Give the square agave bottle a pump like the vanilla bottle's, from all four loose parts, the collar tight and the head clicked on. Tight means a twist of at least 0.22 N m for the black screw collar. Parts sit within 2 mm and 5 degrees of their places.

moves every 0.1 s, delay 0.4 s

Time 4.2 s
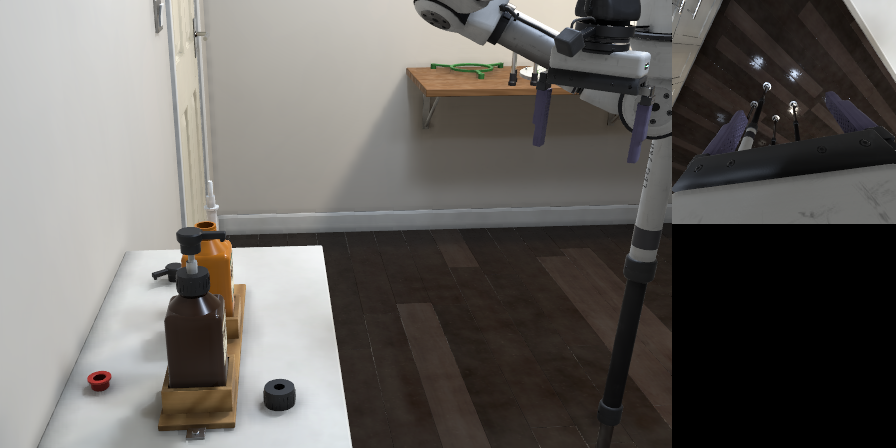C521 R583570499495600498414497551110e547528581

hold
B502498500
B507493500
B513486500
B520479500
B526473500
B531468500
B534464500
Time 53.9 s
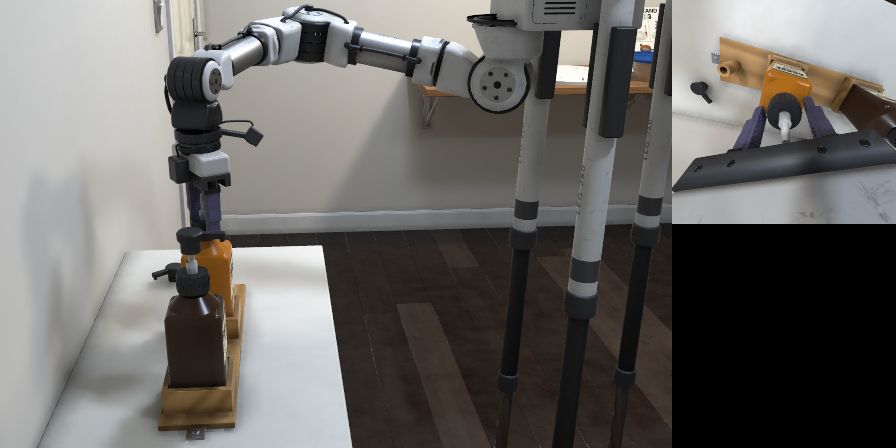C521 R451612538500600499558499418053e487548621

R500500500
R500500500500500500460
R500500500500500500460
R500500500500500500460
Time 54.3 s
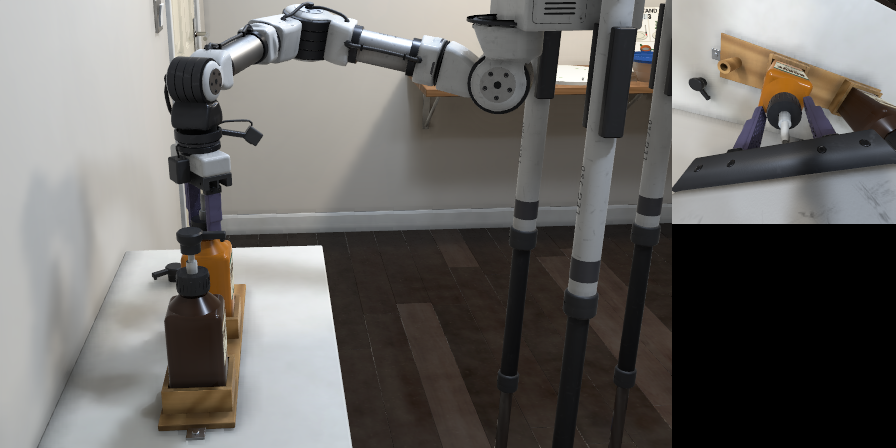C521 R451612538500600500559500419053e488547621

hold
R500500500500500500460
R500500500500500500490
R500500500500512500490
R500500500500534500490
R500500500501549500500e501493498
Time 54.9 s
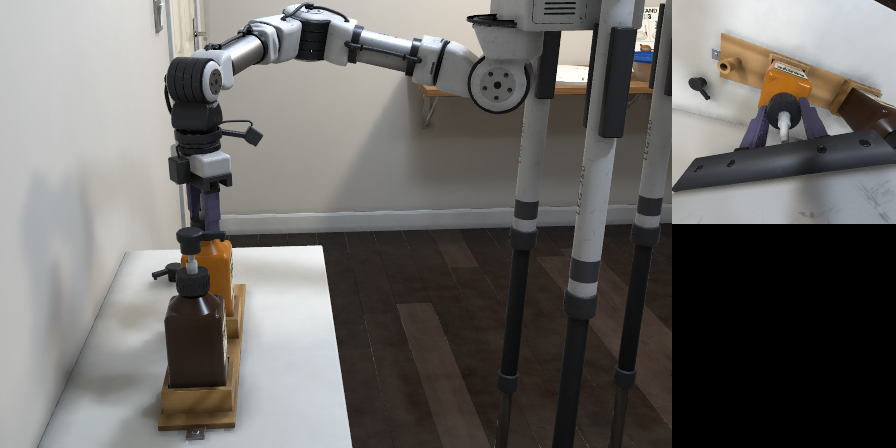C521 R451612537500600500559500419041e488547620

R500500500501554500500
R500501500501554500500e502490497
R500501500501554500500
R500501500501551499500e502490496
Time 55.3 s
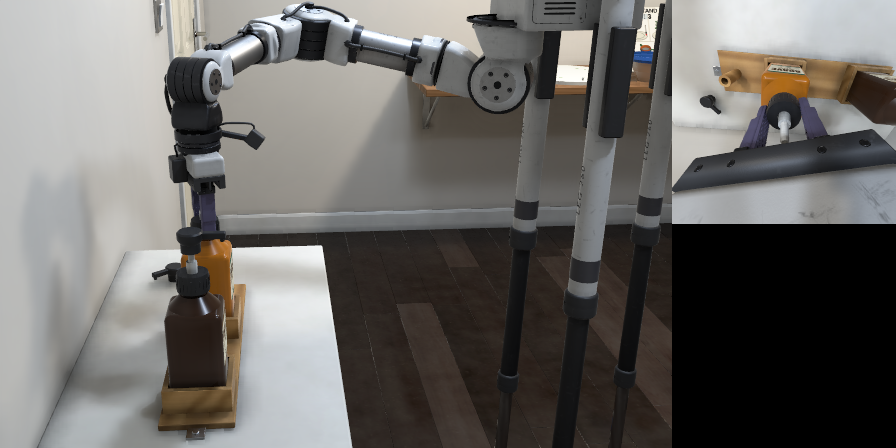C521 R451613537500600500530500405041e488547621

R500501500501545499500
R500501500501535499500
R500501500501526499500
R500501499501517500490
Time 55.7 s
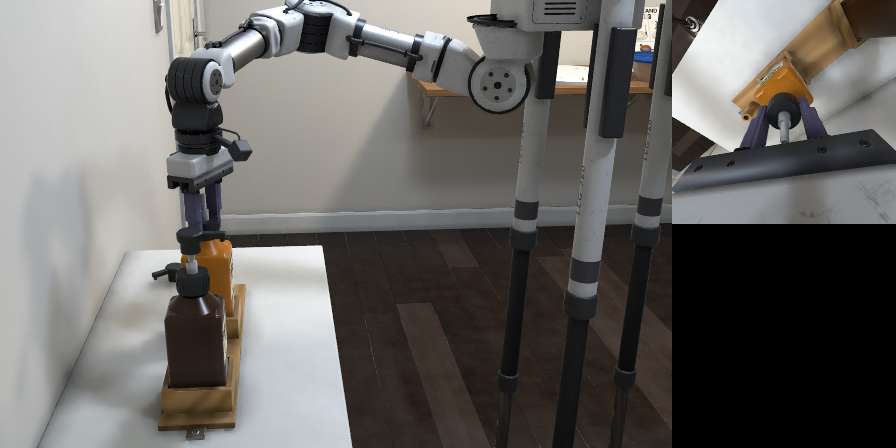C521 R451613538500600499452499412041e488543620

R500501499501508500490
R500501499500503500490
hold
hold
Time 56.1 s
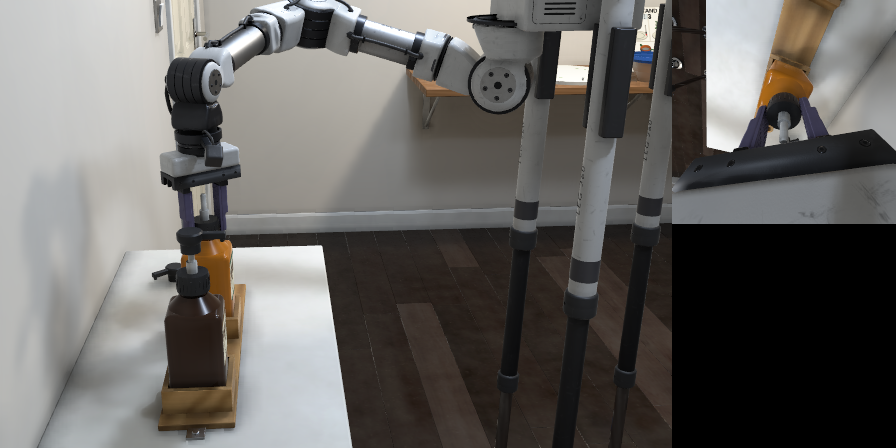C521 R451613538500600499419500442043e489541619

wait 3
R500501500500507500500e500495496
R500501500500513500500
R500501500501511500500
hold
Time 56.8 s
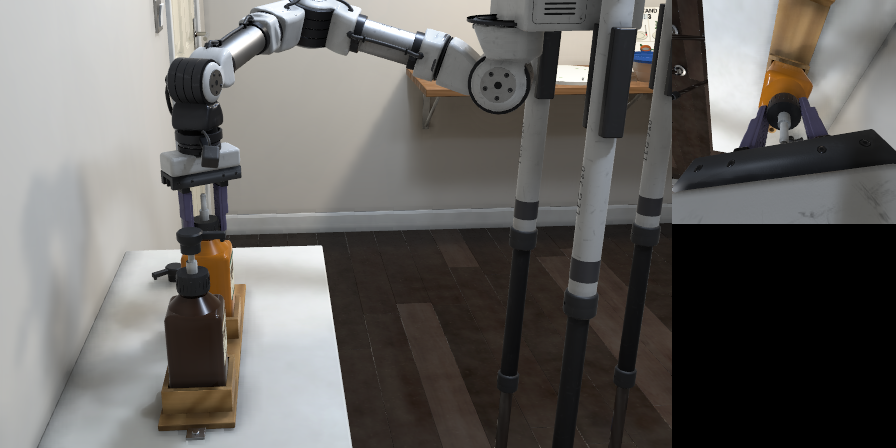C521 R451613538500600500417499445042e489540619

hold
R500501500500507499500
R500501500500512499500
R499501500500510500500
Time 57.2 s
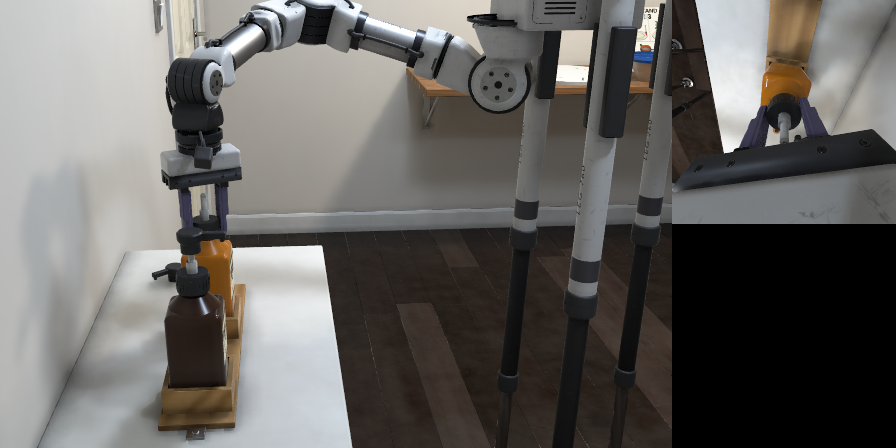C521 R451613538499600500410499455042e489539619

R499501501
hold
hold
R499501501501502499515
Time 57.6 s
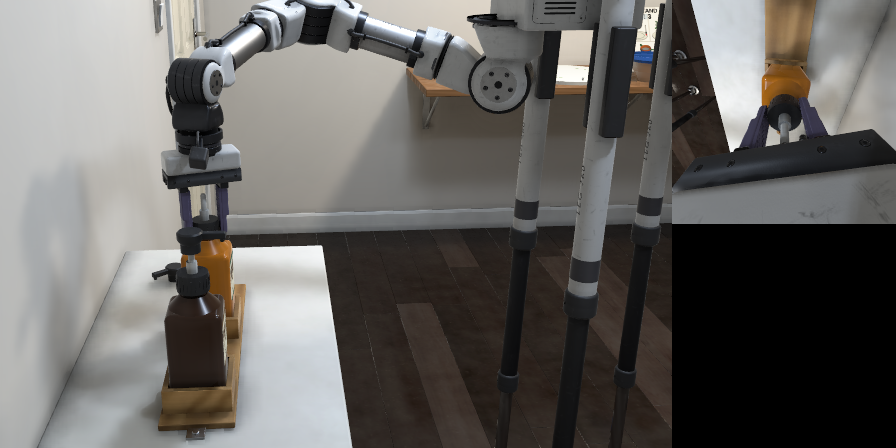C521 R451613537500600499407499463042e489539619

hold
hold
hold
hold
R501500500500501500500
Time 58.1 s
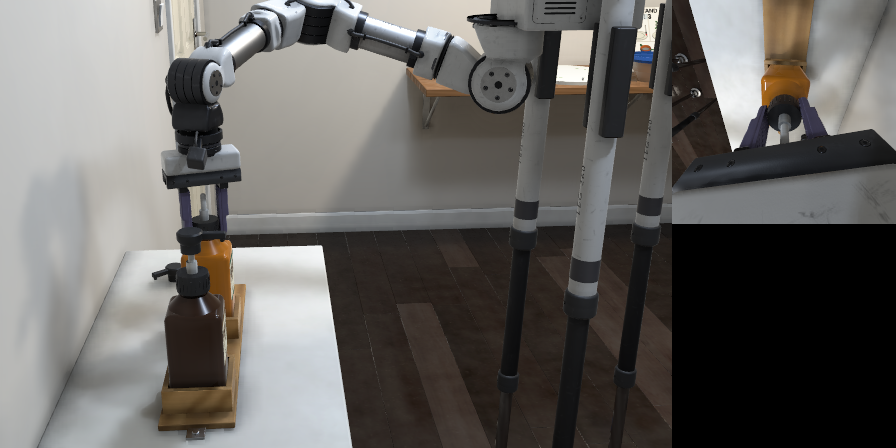C521 R451613537500600500406500465041e489539618

R501492500500500500500
R500480501500499500500
R498470503500494500500
R495465509500488500500e503497509
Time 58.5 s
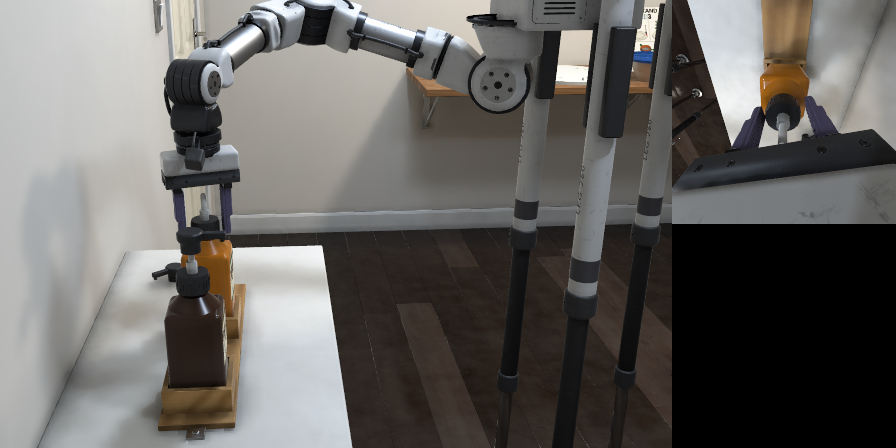C521 R451613538500600500406500466056e489539618

R491467517500484500500
R487474525500482500500
R485481530500482500500
R483490534500482500500
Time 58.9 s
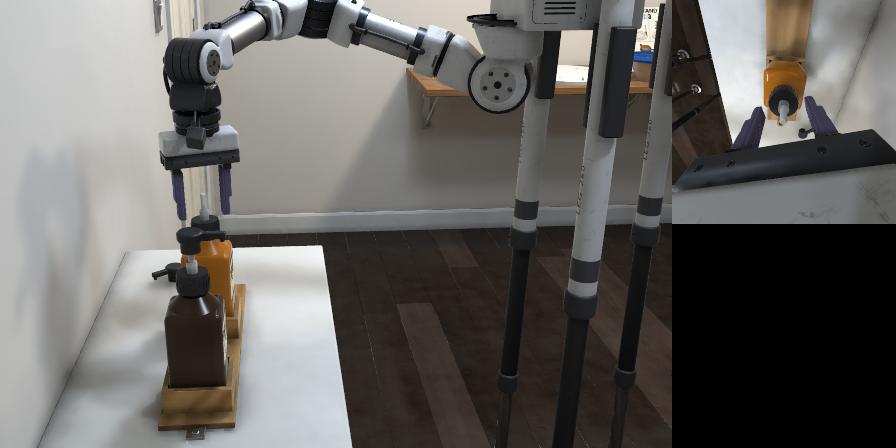C521 R450604538500600500408500460056e490536619

R482498535500482500500e505504520
R482506536500482499500e504507519
R483512534500482500500e503510518
R484518532500482500500e503513518
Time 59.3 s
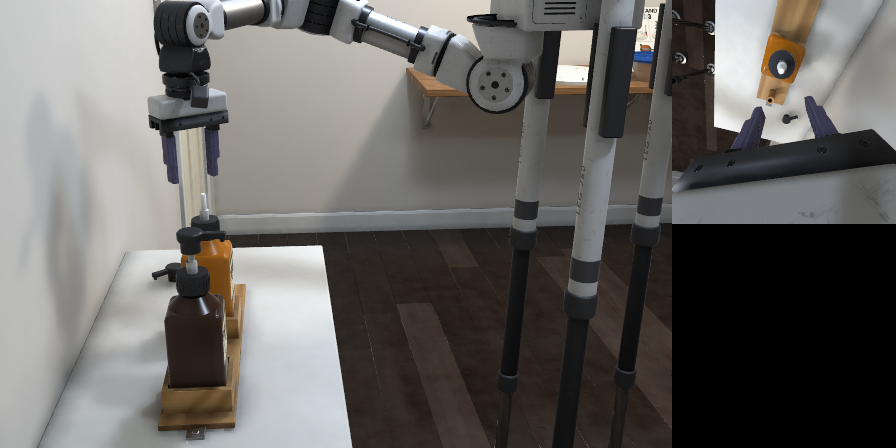C521 R445593549500600500422500438056e492536626

R485521531500482500500e502515516
R486524530500482500500e502516515
R487527527500482500500e502516513
R488530524500482500500
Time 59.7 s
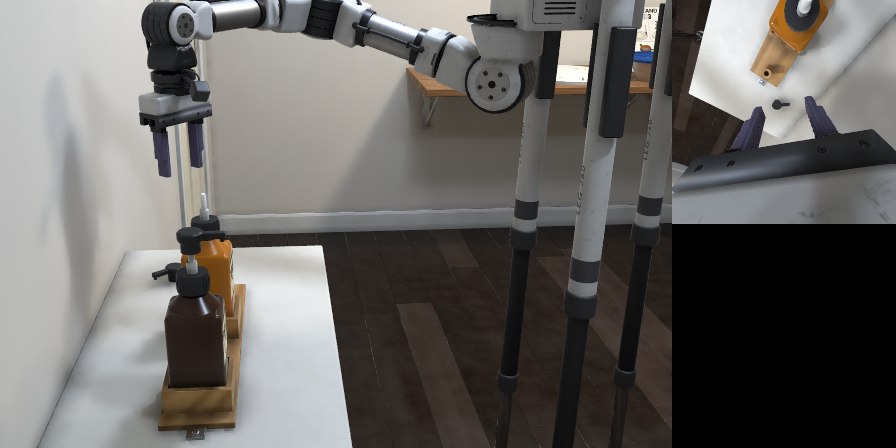C521 R437596564500600500441500419056e494539635

R490533521500482500500
R492535519500482500500
R493537515499482501500e501520508
R495538511499482501500e500518505
